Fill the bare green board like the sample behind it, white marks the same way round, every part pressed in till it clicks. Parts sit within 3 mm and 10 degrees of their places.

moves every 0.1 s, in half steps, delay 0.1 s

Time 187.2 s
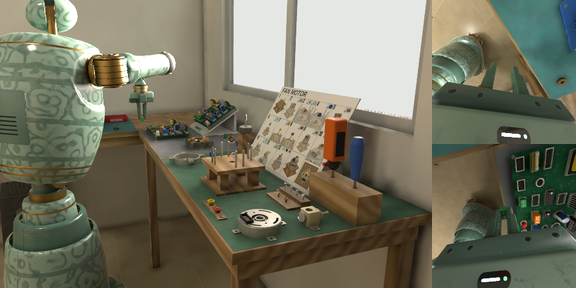C514 R411580694500600500593500538013e445514632 L327578683500600500551500586032e257524667

R523524559
R519530544
R512526526
R507514510
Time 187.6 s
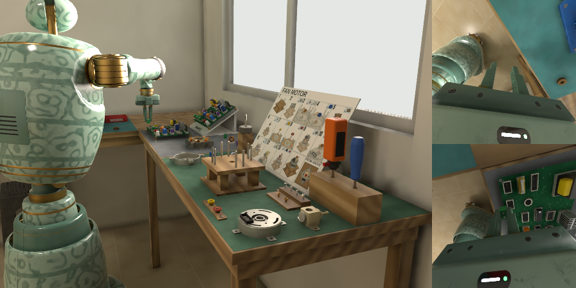C514 R415586704500600499593501537013e434519636 L327578683500600500551500586032e257524667

R501504503
hold
hold
hold
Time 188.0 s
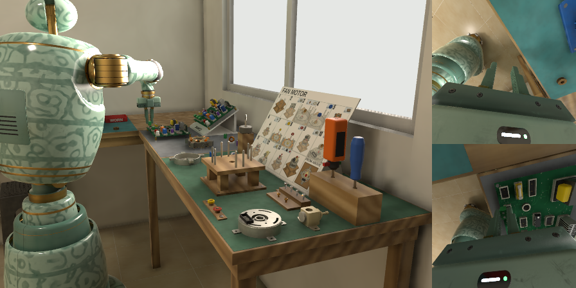C514 R416587705500600500593500537013e433520636 L328578683500600500551500586032e257524667

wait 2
R511508496500502500500
R519518493500504500500
R515520492502504501500
R504518491
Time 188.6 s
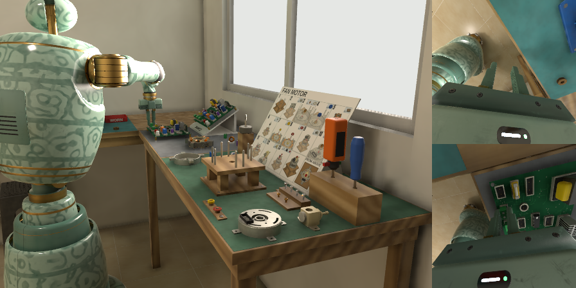C514 R419591704500600500594500535013e436522635 L328578683500600500551500586032e257524667

R500516496
R501518498
R501514498
R501514498498500499500
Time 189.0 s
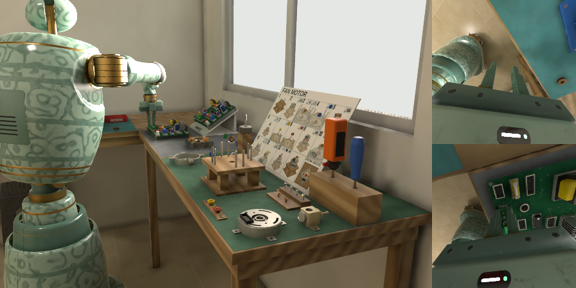C514 R419592704500600501594500534013e436522635 L327578683500600500551500586032e257524667

hold
hold
R501520498
R502526496
R502528496
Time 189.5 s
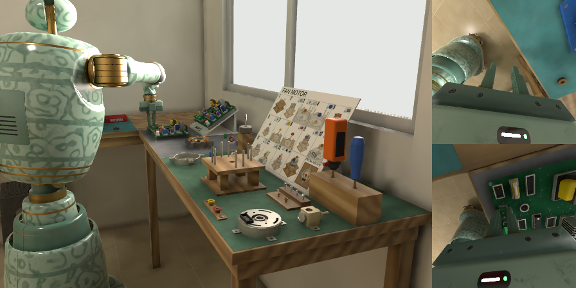C514 R419592704500600501594500534013e436523635 L327578682500600500551500586032e257524667

R502524496
R501510498
R501496498
R501492498
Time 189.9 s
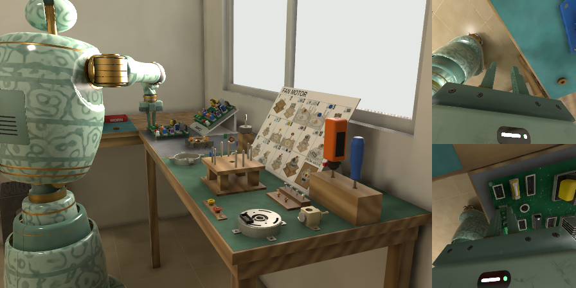C514 R418592704500600500594500535013e436522635 L327578683500600500551500586032e257524668

hold
hold
hold
R501492498500500500519
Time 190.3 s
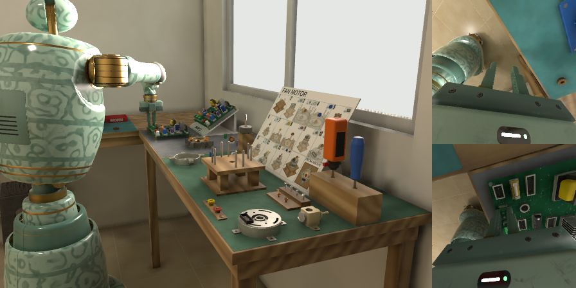C514 R418592704500600500594500534013e436522635 L327578683500600500551500586032e256524667

hold
R501492498
hold
R500494500
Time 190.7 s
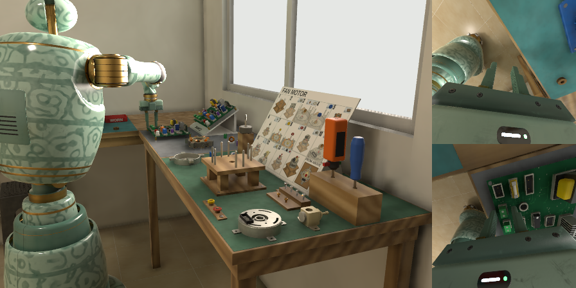C514 R419591704500600500594500534032e436522635 L328578683500600500551500586032e257524667

R504468497
R514442493502502501500
R540428486504506502500
R567430476505510503500
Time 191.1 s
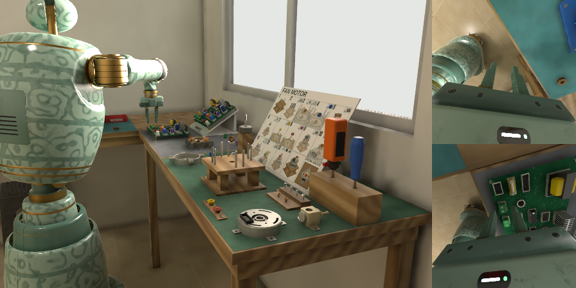C514 R421583703500600501594500533032e443515633 L327578683500600500551500586032e257524667

R585450469507512503500
R596474465510514502500
R603488464510516502500
R604494463510516502500
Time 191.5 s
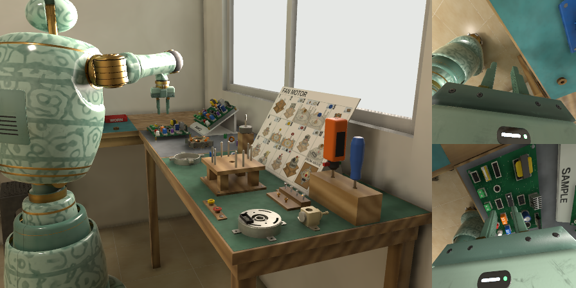C514 R440574696498600508597500524032e463510621 L328578683500600500551500586032e256524667

R604498463510514502500
R606500463510514502500
R606500463510516502500
R604498463509516500500
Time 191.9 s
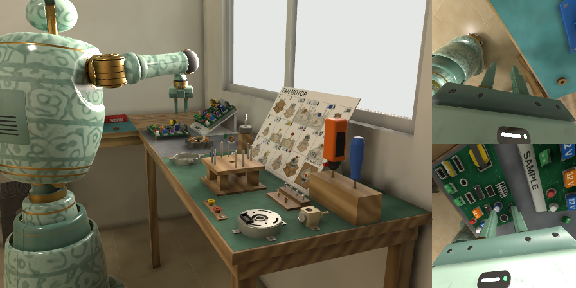C514 R463573688498599516599500513032e476511606 L328578683500600500551500586032e256524667

R603498464509514500500
R603498464511514501500
R606500463511516501500
R605504465512516499500
